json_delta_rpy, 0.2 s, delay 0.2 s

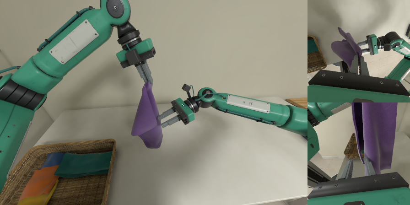R 474 -74 301, -20 90 -38, 98 22 1, 34. L 514 -22 473, -7 -37 -93, -24 -89 38, 5. Base. Head -5 36. Camera 143 -9 645, 80 -7 -59, -9 -100 0

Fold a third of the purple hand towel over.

{"left": {"grip": 0.00}}
